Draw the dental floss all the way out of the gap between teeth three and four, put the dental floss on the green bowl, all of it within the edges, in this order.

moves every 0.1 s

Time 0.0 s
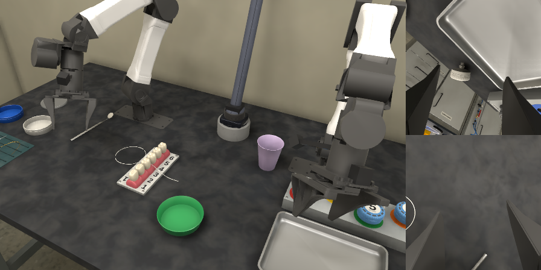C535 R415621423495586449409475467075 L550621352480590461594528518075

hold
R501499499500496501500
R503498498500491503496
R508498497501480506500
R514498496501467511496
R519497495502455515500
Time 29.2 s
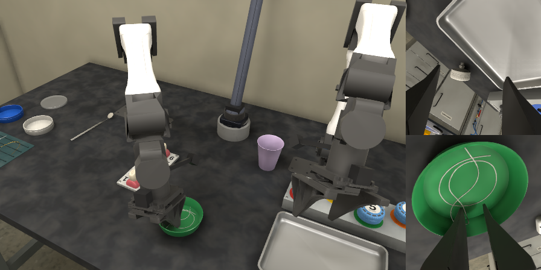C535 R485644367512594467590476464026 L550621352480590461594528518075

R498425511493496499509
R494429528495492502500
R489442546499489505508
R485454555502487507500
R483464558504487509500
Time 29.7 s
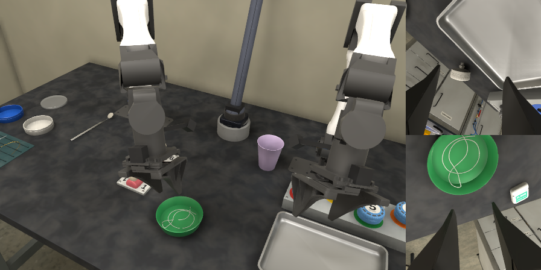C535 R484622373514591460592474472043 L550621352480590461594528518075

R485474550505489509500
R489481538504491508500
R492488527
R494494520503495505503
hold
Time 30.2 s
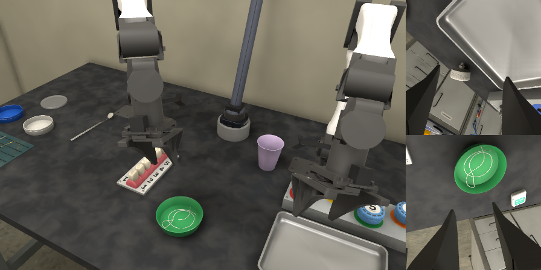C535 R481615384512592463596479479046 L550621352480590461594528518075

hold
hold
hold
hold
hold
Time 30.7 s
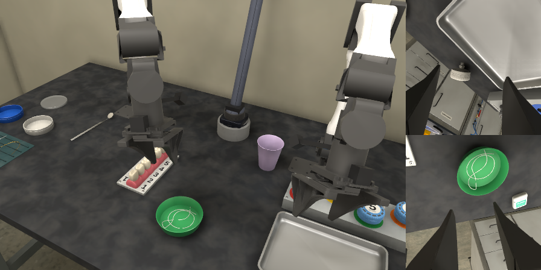C535 R480615384512593464596480480046 L550621352480590461594528518075

hold
hold
hold
hold
hold
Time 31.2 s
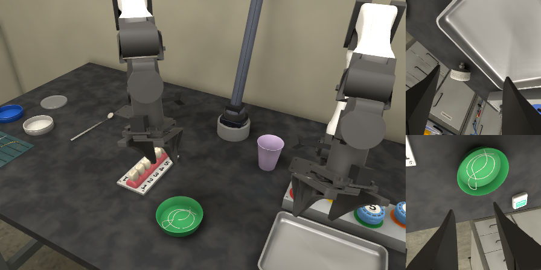C535 R480615384512593464596480480046 L550621352480590461594528518075

done
